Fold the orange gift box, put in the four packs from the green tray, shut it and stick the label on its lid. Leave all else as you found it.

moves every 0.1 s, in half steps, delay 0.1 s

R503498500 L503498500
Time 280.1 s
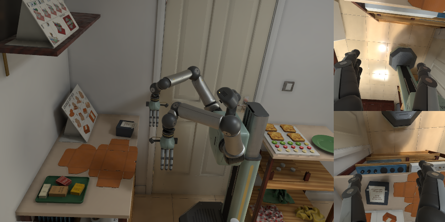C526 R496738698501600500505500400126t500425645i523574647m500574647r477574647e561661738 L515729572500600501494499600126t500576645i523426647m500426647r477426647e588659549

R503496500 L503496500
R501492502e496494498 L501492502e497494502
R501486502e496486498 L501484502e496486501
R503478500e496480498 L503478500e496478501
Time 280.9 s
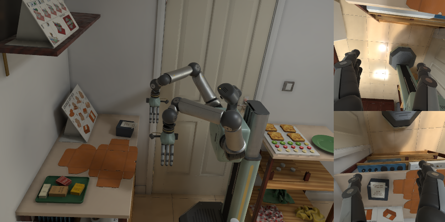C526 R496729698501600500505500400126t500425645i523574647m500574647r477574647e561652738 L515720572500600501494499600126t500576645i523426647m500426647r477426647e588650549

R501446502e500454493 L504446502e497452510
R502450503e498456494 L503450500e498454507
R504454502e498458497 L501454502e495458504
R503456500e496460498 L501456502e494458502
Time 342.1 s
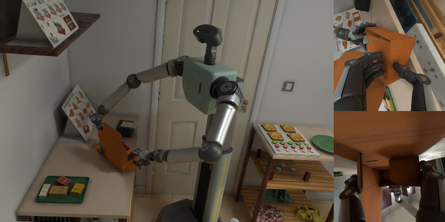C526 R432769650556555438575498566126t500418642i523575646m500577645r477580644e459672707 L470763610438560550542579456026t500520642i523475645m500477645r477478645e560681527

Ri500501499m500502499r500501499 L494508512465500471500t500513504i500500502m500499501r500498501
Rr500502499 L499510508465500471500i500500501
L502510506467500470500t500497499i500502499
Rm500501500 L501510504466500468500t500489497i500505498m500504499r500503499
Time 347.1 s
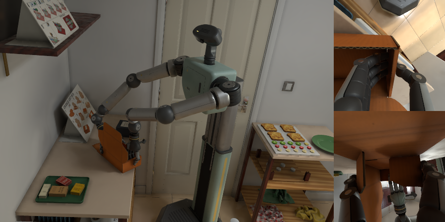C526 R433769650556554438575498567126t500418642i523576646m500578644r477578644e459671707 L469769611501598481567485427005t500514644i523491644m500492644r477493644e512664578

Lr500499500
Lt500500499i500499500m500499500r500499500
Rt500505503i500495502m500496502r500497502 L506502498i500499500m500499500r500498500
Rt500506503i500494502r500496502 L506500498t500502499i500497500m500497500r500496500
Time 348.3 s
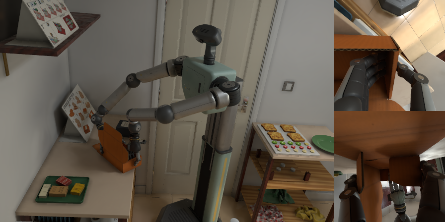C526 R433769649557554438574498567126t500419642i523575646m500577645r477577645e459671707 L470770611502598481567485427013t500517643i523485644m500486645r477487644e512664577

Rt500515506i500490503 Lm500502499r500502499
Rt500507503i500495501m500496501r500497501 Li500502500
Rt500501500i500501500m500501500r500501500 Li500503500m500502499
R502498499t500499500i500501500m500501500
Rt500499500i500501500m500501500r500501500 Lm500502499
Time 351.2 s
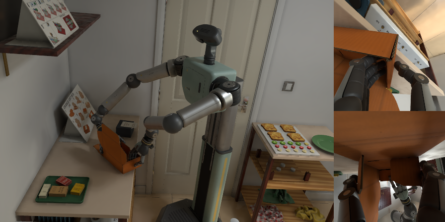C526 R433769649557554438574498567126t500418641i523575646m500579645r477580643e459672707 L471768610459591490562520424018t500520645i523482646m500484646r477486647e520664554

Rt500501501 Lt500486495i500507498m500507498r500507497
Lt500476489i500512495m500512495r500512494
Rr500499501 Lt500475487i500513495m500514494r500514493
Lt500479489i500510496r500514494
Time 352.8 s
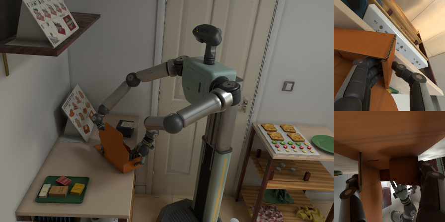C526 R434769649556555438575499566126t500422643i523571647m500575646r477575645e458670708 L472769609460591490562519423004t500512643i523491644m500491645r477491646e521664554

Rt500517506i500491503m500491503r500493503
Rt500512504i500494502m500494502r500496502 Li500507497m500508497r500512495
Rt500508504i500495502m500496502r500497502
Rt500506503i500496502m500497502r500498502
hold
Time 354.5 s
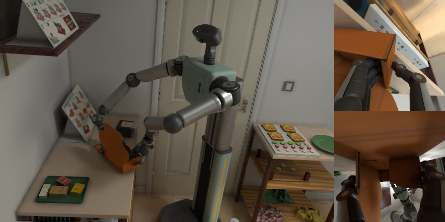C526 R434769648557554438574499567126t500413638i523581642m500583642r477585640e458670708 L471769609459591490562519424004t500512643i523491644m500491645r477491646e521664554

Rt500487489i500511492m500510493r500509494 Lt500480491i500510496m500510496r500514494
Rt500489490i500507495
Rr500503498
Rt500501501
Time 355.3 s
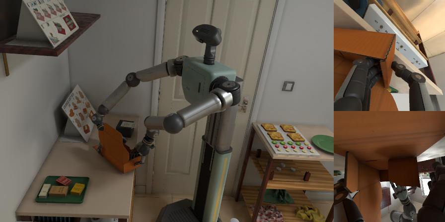C526 R433767650557555438574499567126t500403630i523594634m500594634r477595633e458669709 L473767607459591490562519424004t500511643i523490644m500490646r477490646e523663550

R492480513 L541494441500506500500e533480445
R494480512t500501501i500499500m500501499 L526496432498516501500e539468435
R498464524507502502500t500504504i500496503m500497502r500496503 L508500434500522500500e540464437
R505438546515502506500t500508506i500492505m500493504r500492505 L492500440501528502500e538466448
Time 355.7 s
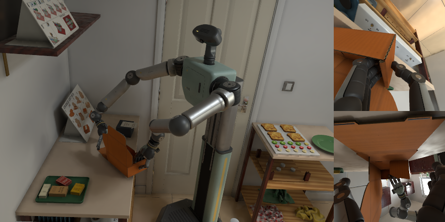C526 R431764652557555439574498567126t500404631i523593634m500594634r477595633e456663713 L480766594459591492556518419004t500511643i523490644m500490646r477490646e531657537

R517422555520504510500t500511508i500490508m500490507r500489508e493396573 L483498448501530502500
R555440523523504510500t500512508i500489508m500490507r500490507e507422575 L478496449500532500500e538484464
R598462480526502511500t500513508i500489507m500489507r500490507e516458571 L473496445500536500500e544492462
R622478452527502512500t500512507i500493504m500489507e516480553 L469498446501538502500
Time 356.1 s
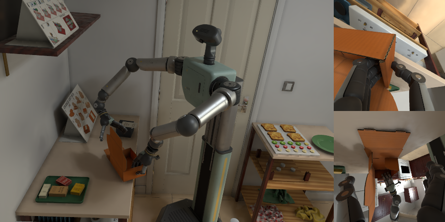C526 R439751659550567446577494563126t500414639i523583642m500585640r477584641e457646730 L476766583459591502536518409003t500511643i523490644m500490646r477490646e539653528

R628486437527502512500t500504503i500494504m500495504r500493504 L466498453501540502500
R627490426527504512500t500503502i500496503m500495503r500494504 L464498462501542502500e514500489
R616492414527504512500t500502501i500496502m500496502r500495502 L463500471501542502500e508510497
R583490391527504512500t500502500i500496501m500495502 L466508475500538500500t500482491i500512494r500515493e492508509
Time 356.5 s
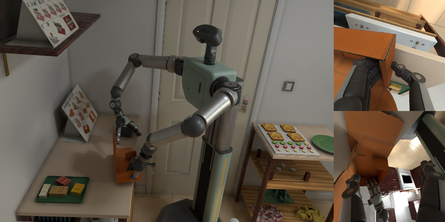C526 R465749646542581459580489560126t500421643i523576646m500577646r477577646e457644730 L468766573461591515507519402003t500511643i523490644m500490646r477490646e542652526

R538492368526504511500t500508503i500494502m500493503r500494502 L469518483501532502500e481510517
R503492355523504510500t500501501i500500499m500499500r500500501 L483520488501520502500e484512515
R489492350523504510500t500503502i500498501m500498501r500498501
R489492353523504510500t500499500i500503499m500502499r500502499
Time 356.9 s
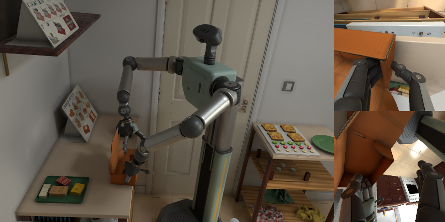C526 R471748618534591474582485555126t500425645i523572647m500572648r477573647e452643696 L462769570464590523487520403003t500511643i523490644m500490646r477490646e539653528

R491492353521504511500m500502499r500501499 L506500501
R496492392514504509500
R501494452506502505500
hold
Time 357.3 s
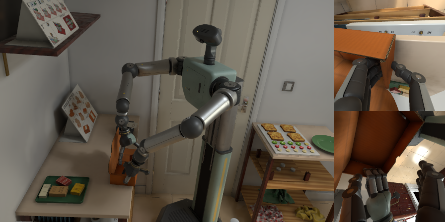C526 R468747592527595486585483550126t500425645i523574647m500574647r477574647e458642668 L463769570464590523487520403003t500511643i523490644m500490646r477490646e539653528

hold
hold
hold
hold
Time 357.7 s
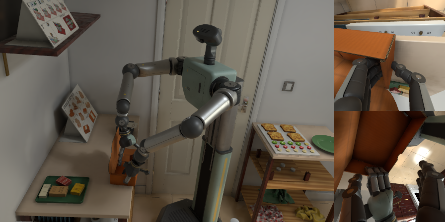C526 R468747592527595486585484550126t500425645i523574647m500574647r477574647e457642668 L463769570464591523488519403003t500511643i523490644m500490646r477490646e540653528

R504500502
hold
Lt500483492i500513494
R501498504
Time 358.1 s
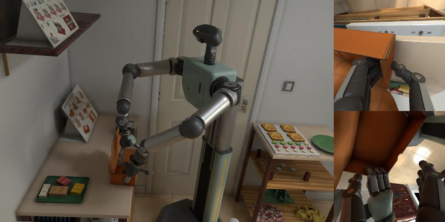C526 R468747592527595486585484551126t500425645i523574647m500574647r477574647e457642668 L463769570464590523488520403003t500511643i523490644m500490646r477490646e540653528

hold
R500498497
R494502482
R489508468500498500500
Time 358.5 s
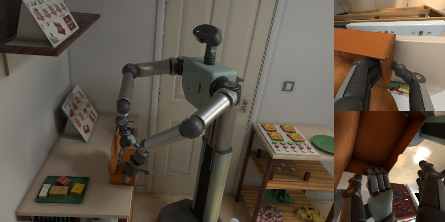C526 R468747592527595486585484551126t500425645i523574647m500574647r477574647e457642668 L463769570464590523488519403004t500512643i523490644m500490646r477490646e540653528

R490518467
R494524472500498500500
R498516487
hold
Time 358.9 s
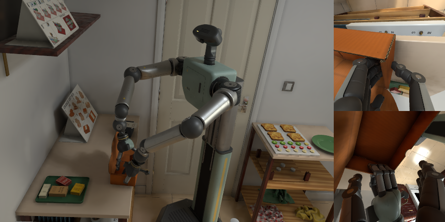C526 R466751585527595487584483552126t500425645i523574647m500574647r477574647e462646659 L463769570464590523488520403004t500512643i523490644m500490646r477490646e539653528

Li500514493
hold
R501498502
hold
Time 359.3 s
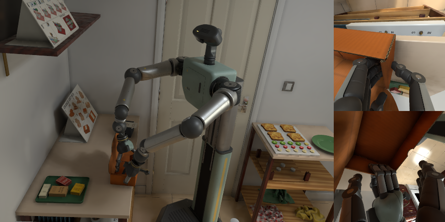C526 R466751585527595487584483552126t500425645i523574647m500574647r477574647e462646659 L463769570464590523488519403004t500512643i523490644m500490646r477490646e540653528

R501506502
R501518504
R501524504 L501502502
R500520503 L501504502
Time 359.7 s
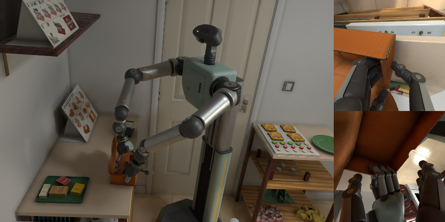C526 R466754585527595487584483552126t500425645i523574647m500574647r477574647e462648659 L463769570464590523488520403004t500512643i523490644m500490645r477490646e539653528

R501516502 L501506502
R501520504 L502508503
R499520506
hold
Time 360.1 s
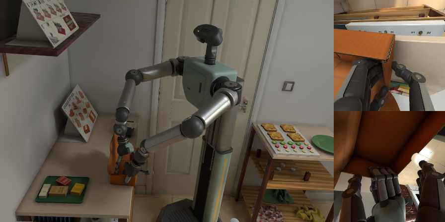C526 R466755584525596485584486552126t500424645i523574647m500574647r477574647e462649659 L463769570463590522488519403004t500512643i523491644m500491645r477491646e539653528

R498518507
Li500514492m500509496r500513494
R499516508
L502508506
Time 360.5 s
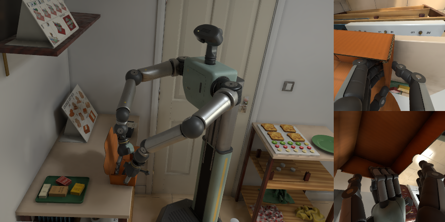C526 R466756584524596484584488553126t500424645i523574647m500574647r477574647e462649660 L463769569463590522488519403004t500512643i523491643m500491645r477491646e539654528

hold
hold
R498516514
R498518517
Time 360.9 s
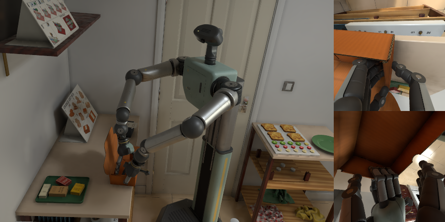C526 R466756584523596484584488553126t500424645i523574647m500574647r477574647e462649660 L463769570463590522488519403003t500512643i523491643m500491645r477491646e539654528

R496522518
R496524518
R496526518
R498526514t500502501
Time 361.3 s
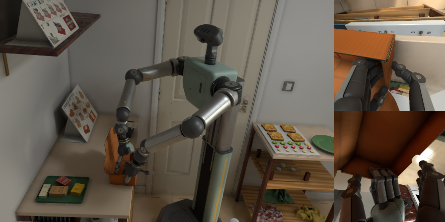C526 R466756586523596483584489553126t500422644i523574647m500574647r477574647e461649662 L463769570463590522488519403004t500512643i523491643m500491645r477491646e539654528

R500524513
Rt500505502
R500520510t500506502
Rt500507503i500499500
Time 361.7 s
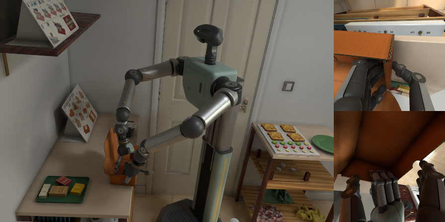C526 R465757586523596483585489552126t500420643i523575646m500574647r477574647e461650662 L463769569463590522488519403004t500512643i523491643m500491645r477492646e539654528

Rt500508503
Rt500509504
hold
Rt500510504
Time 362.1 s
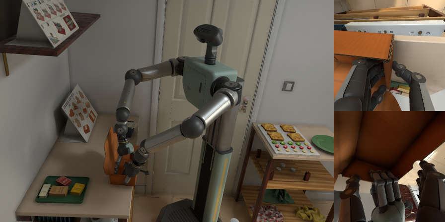C526 R465757586523596483585489552126t500421643i523575646m500574647r477574647e461650662 L463769569463590522488519403004t500512643i523491643m500491645r477492646e539654528

R503514510t500511504i500498501
R503496508 Li500515492r500511495
R505480504512498489500t500508503i500502499m500503498r500503498 L502506506499502498500
R505468496517498489500 L502506506494500499500
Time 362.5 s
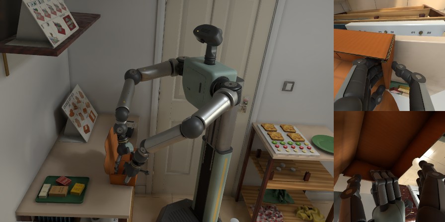C526 R465755587525596486584486552126t500428646i523574647m500574646r477574646e461648661 L462769570464591522488519403003t500512643i523490643m500490645r477491646e539653528

R501466492521500491500t500497499 L504504505490500500500t500483493r500513494e492508509
R498472491524500492500t500494497 L502502506487500500500
R497482492525500493500t500493497 L502502506490500500500e490510510
R495484494525500493500
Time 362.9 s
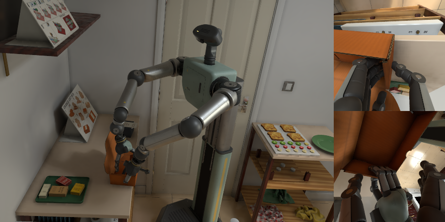C526 R464750585530595502583473548126t500425644i523576645m500577645r477577645e471646646 L463769570463592515488511401004t500512643i523490643m500491645r477491646e538654529

R497482492521500494500
R501484492512500499500
L502502503499502498500
hold
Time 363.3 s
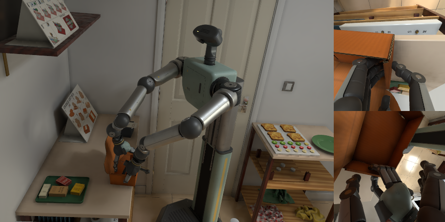C526 R464747582532594511583466545126t500422643i523577645m500577645r477577645e484649633 L463769570463592515488511401004t500512644i523491643m500491645r477491646e538654529

hold
hold
hold
R505500506
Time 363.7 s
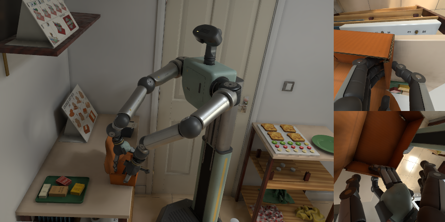C526 R464747583532594511583466545126t500422643i523577645m500577645r477577645e483649633 L463769570464592514488511401004t500512644i523491643m500491645r477491646e538654529

R504500509
hold
hold
hold
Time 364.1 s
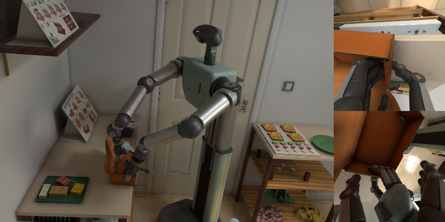C526 R464747583532594511583466545126t500422643i523577645m500577645r477577645e483648634 L463769570464592514488511401004t500512644i523491643m500491645r477491646e538654529

R499514506
R496528508e511522494
R498526507e506516498
R502518506e504514499
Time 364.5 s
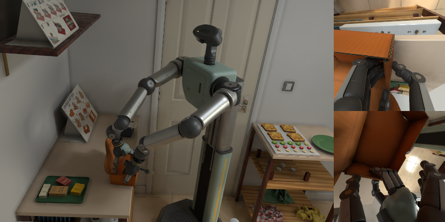C526 R463751583532594511583466545126t500423644i523577645m500577645r477577645e484651633 L463769570464592514488511401004t500512644i523491643m500491645r477491646e538654529

R503518508e508518497 Li500516491r500511495
R503520508t500498499 L501504504
R504520509t500497499
Rt500495498
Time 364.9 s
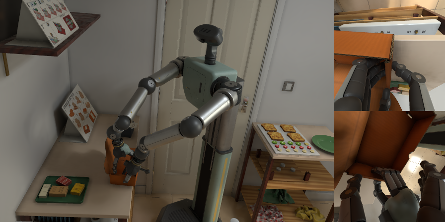C526 R462752583529595510584470545126t500426645i523577645m500577645r477577645e484651633 L463769570463592514488510401004t500513644i523491643m500491645r477492645e538654529

Rt500493498
Rt500493497
Rt500492497 Lt500481491m500508497r500510496
Rt500492496
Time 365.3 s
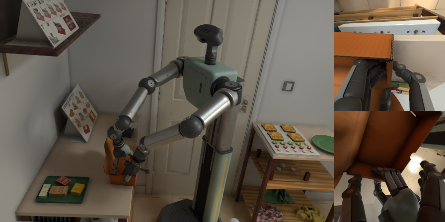C526 R462752582528595510584471546126t500425645i523577645m500577645r477577645e483651633 L463769570463592514488510401004t500513644i523491643m500491645r477492645e538654529

Rt500491496 Lt500483492i500514492m500506498r500508497
Rt500491495 Lt500487495i500511495m500504499r500505498
Rt500490495 L502506509t500490496i500509496m500502499r500504499
Lt500491496i500507497r500503499
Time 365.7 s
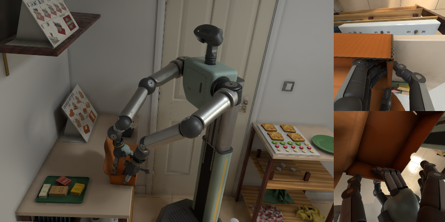C526 R463752582528595509584471546126t500424644i523577645m500577645r477577645e483651633 L463769570463592514488510401004t500513644i523490643m500491645r477493646e538654529

Rt500490495 Lt500492497i500506498m500501500r500502499
Lt500493497i500505498r500501499
Rt500491495 Lt500493498i500505498m500501500r500501500
Rt500491495 Lt500494498i500504498m500501500
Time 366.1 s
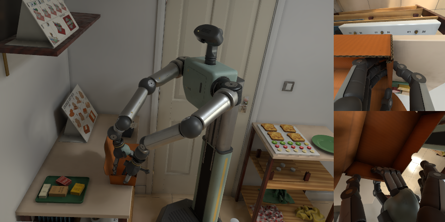C526 R462753582529595510583470546126t500420642i523577645m500577645r477577645e483651634 L463769570464592514488510401006t500514644i523489644m500490646r477492646e538654529

Lr500501500
Rt500497498 Li500504499m500501500
Rt500501500 Li500505499m500502499r500504499
Rt500503502
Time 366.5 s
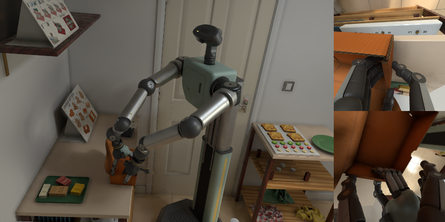C526 R462754583530595510583468546126t500414639i523577645m500577645r477577645e484652633 L463770571464592515488511401006t500513644i523489644m500489646r477491647e538654529

R507498512t500504503 Lt500489496i500508497m500505498r500507498
R507484512t500506504 Lt500480490i500513494m500511496r500512495
R508472514t500508505 Lt500486494i500509497m500507497r500508497
R507472512t500508504 L502500499t500498500i500501500m500501500r500501500
